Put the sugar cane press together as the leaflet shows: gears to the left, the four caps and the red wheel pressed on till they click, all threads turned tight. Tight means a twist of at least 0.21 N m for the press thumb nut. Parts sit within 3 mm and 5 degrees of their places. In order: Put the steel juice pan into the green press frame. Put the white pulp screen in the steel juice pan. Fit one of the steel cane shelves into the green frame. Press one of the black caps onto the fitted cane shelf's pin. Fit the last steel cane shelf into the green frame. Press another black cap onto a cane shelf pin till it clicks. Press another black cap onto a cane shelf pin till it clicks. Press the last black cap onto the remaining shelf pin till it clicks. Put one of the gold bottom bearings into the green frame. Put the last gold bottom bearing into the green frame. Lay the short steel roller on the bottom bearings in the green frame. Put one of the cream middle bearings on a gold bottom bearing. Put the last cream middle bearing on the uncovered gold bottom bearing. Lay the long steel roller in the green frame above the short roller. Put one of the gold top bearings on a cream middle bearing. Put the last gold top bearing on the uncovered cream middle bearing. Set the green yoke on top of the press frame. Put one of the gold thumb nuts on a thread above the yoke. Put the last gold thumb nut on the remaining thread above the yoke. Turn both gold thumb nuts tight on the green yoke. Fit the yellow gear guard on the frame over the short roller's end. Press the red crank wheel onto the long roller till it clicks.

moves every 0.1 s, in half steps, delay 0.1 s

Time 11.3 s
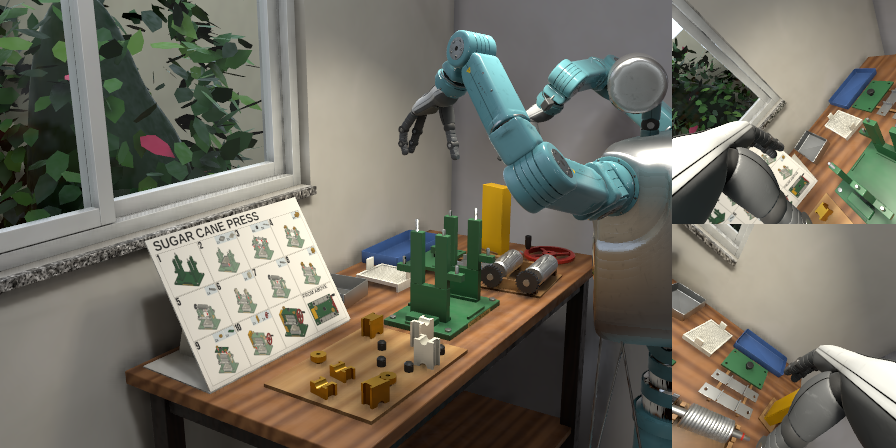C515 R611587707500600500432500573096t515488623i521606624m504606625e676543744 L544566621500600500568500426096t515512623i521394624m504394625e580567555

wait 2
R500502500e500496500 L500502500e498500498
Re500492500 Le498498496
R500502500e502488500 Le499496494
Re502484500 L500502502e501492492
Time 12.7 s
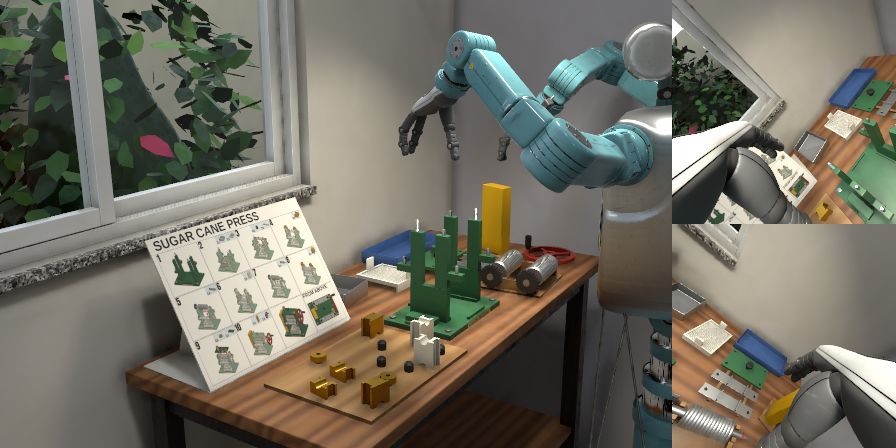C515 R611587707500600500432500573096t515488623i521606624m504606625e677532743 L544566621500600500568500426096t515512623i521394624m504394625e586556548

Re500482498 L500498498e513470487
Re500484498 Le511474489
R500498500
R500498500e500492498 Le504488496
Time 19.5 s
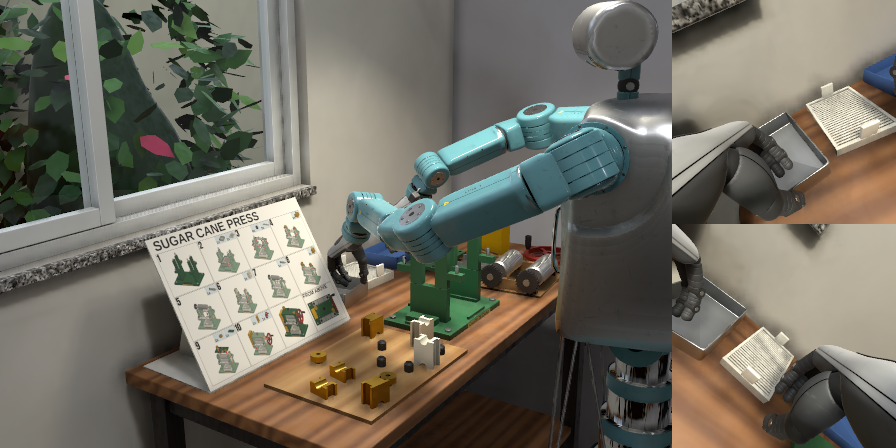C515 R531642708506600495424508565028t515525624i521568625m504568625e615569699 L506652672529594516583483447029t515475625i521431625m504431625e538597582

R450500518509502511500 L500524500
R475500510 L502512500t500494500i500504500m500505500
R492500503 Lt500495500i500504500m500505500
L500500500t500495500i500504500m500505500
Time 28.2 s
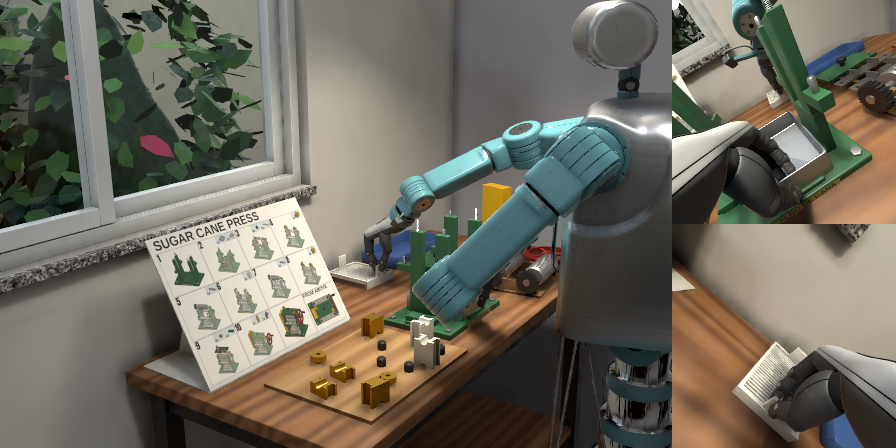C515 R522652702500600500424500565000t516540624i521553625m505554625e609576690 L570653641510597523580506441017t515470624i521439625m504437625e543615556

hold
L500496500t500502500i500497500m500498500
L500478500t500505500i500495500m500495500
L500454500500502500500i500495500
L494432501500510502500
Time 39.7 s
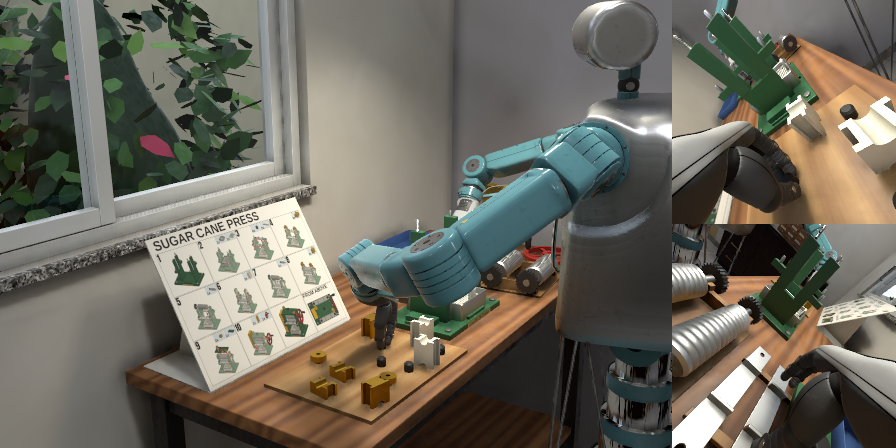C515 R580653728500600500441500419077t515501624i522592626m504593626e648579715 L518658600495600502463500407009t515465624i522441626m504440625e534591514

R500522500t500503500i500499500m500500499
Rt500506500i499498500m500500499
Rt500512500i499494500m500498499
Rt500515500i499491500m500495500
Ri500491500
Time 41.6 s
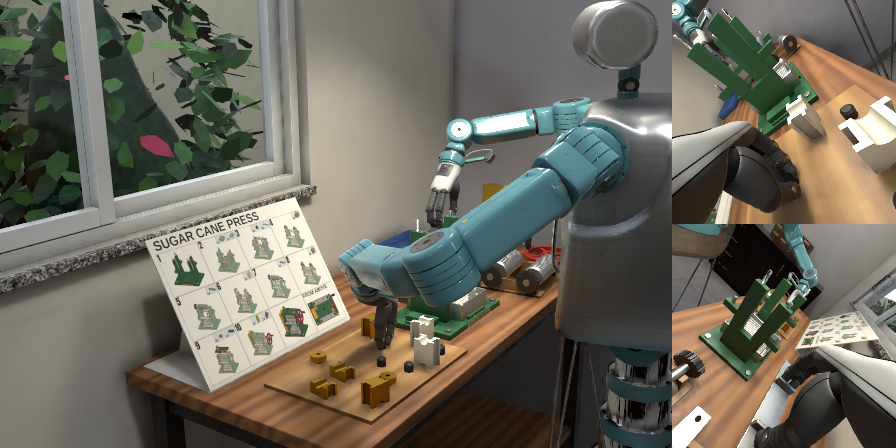C515 R563623706500600500441500419063t515509625i521586626m504587625e644564716 L518658600495600502463500407009t515465624i522441626m504440625e534591514

R447462417e457478484
R450468415e456480480
R452470413e454484478
R454476407e452482474
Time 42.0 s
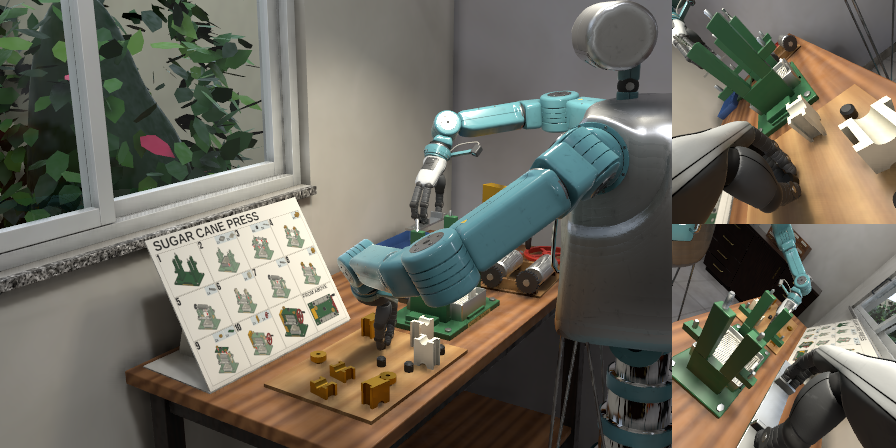C515 R550615686500600500441500419063t515509625i521586626m504587625e632559711 L518658600495600502463500407009t515465624i522441626m504440625e534591514

R460490406e452484472
R468502409
R480516416
R492524439
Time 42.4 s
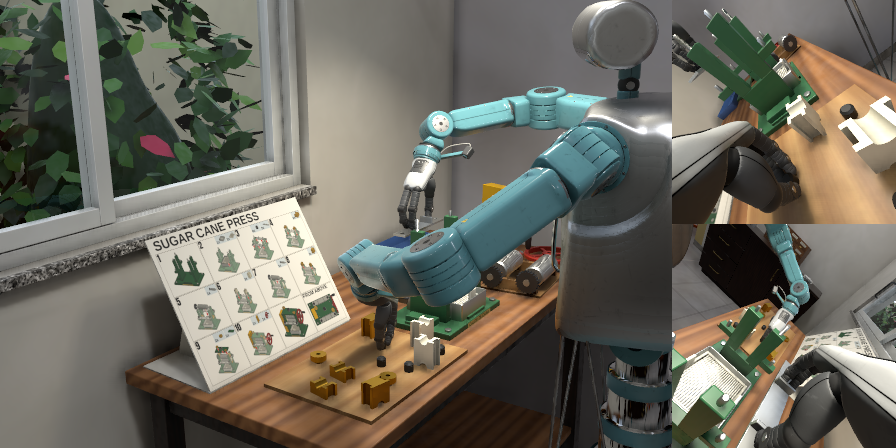C515 R543614668500600500441501419063t515509625i521586626m504587625e624557707 L518658600495600502463500407009t515465624i522441626m504440625e534591514

R501524464
R506524482 Lt501491497i499509496
R509524491
R507516495
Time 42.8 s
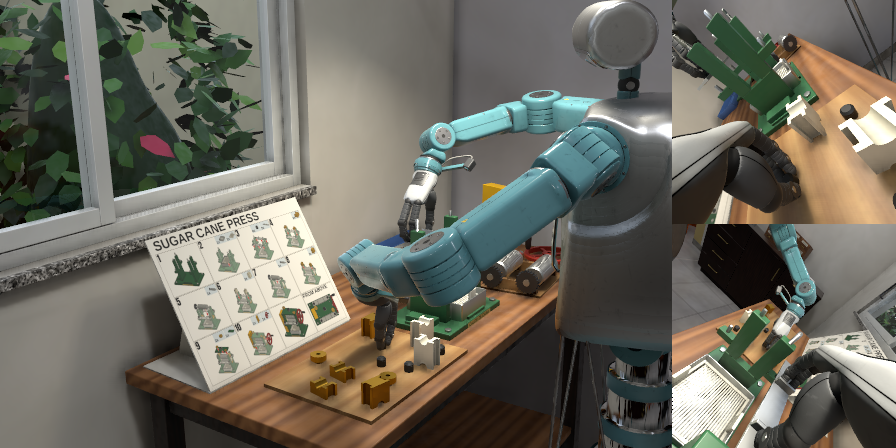C515 R544621661500600500441500419063t515509625i521586626m504587625e622559705 L518658600495600502463500407009t515466624i522442625m504441625e534591514

hold
hold
Lt501488497i499507498
R502498502
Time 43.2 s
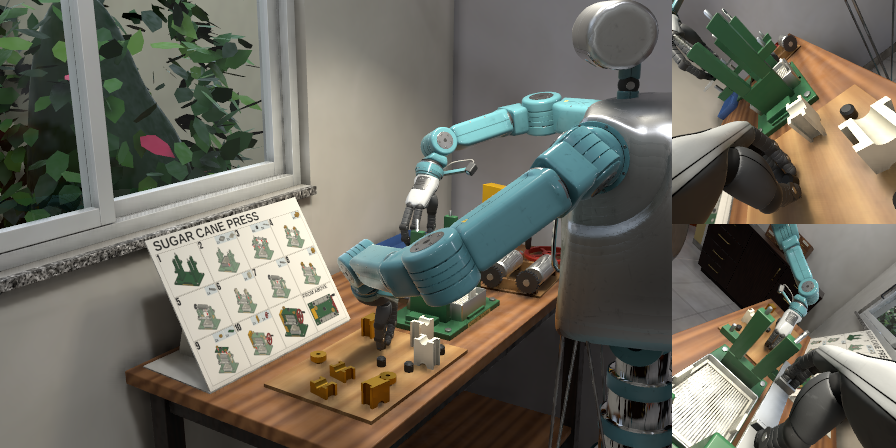C515 R544622660500600500441500419063t515509625i521586626m504587625e622560705 L518658600495600502463500407009t515466624i522442625m504441625e534591514

R502500502 Li499508498m500503499
R502504500 Li499509497
R500508500 Lt501490497i499508497
R500510500
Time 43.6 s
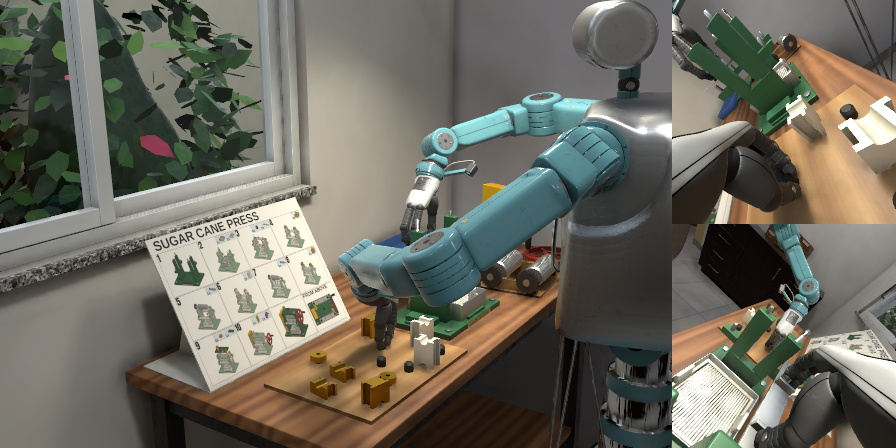C515 R544622660500600500441500419063t515509625i521586626m504587625e622560705 L518658600495600502463500407009t515465624i522442626m504441625e534591514

R500510500
R500508500
R500508500
R500508500
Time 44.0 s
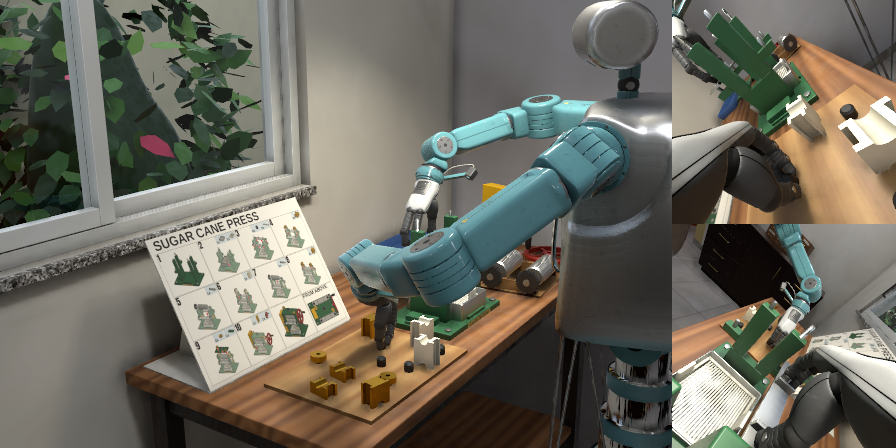C515 R544625661500600500441500419063t515509625i521586626m504587625e622562705 L518658600495600502463500407009t515465624i521442625m504441625e534591514

R500508500
R500508500e500498500
R500508500
R500504500
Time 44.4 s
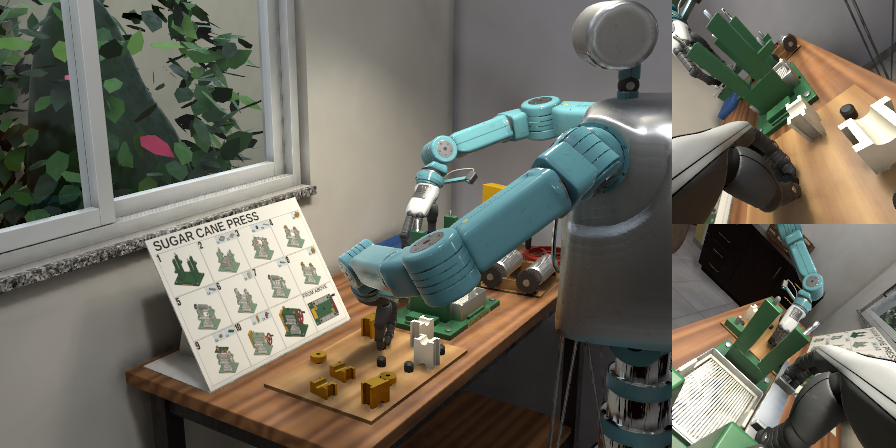C515 R544627661500600500441500419063t515509625i521586626m504587625e622562705 L518658600495600502463500407009t515465624i521442625m504441625e534591514

hold
Rt500516499
hold
R500502500t500512499i500492500m500496500 L500496500
Rt500504500i500497500m500499500 L500474502
R500500500t500499500i500501500m500501500 L500448504500502500500
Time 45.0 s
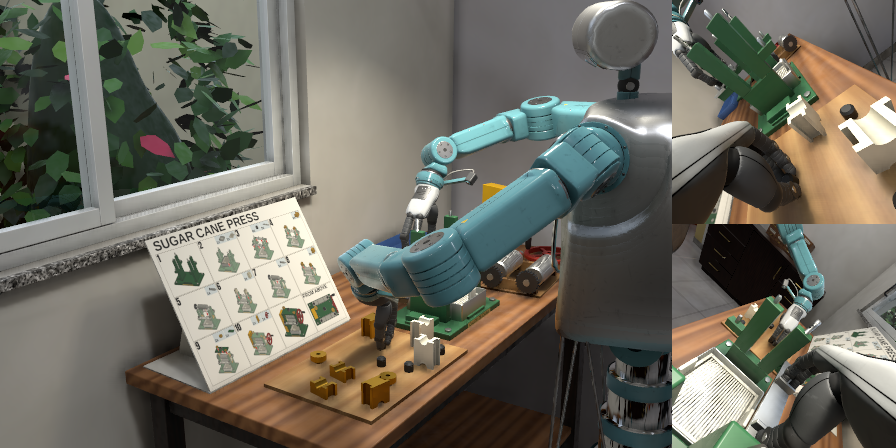C515 R544627661500600500441500419063t515509625i521587626m504587625e621562705 L518657600495600502463500407009t515465624i521442625m504441625e534591514

Rt500499500i500502500m500501500 L501424514500504500500
R500498500t500498500i500502500m500502500 L503410528500506498500e481472512
R500482500i500502500m500502500 L504408545500506500500
R502464502t500498500i500503500m500503500 L505414555500508500500
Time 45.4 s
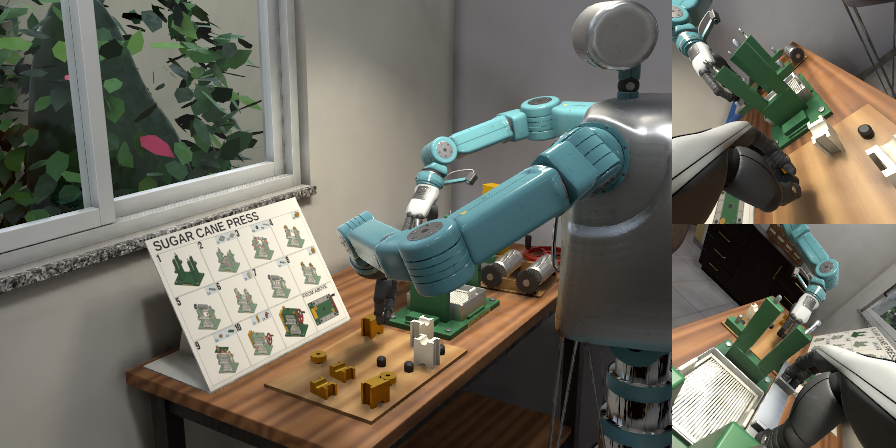C515 R544627661500600500441500419067t515506625i521589626m504588625e621562705 L518642603495600502461500408009t515465624i521442625m504441625e532586515

R507456517t500494500i500505500m500505500 L508420563500508500500
R515458537 L512426571500508500500
R526466563e540484526 L515432578500508500500
R539478580e551488531 L521440582500510500500
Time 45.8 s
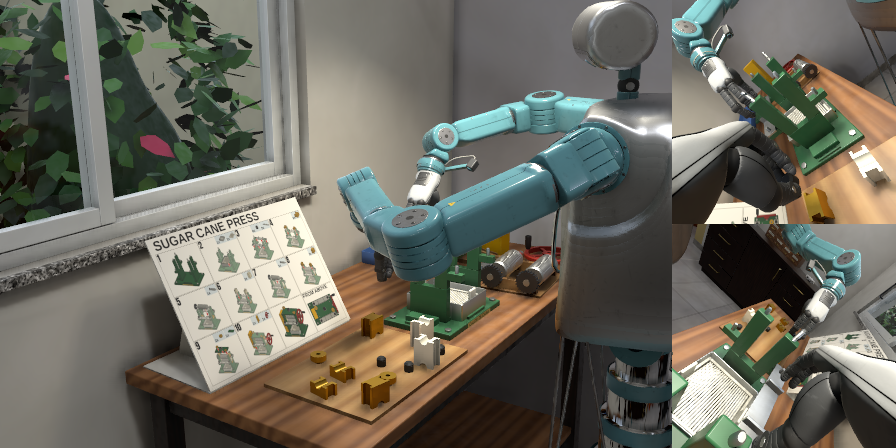C515 R546618666500600500441500419078t515501625i521594626m504594625e627558709 L520623619495600502455500411009t515465624i521442625m504441625e525584531

R546494587 L528454585500512500500
R550510587t500499500 L534468586500512500500
R555526583 L539490578500512500500
R557538580e556520521 L540510564502512500500
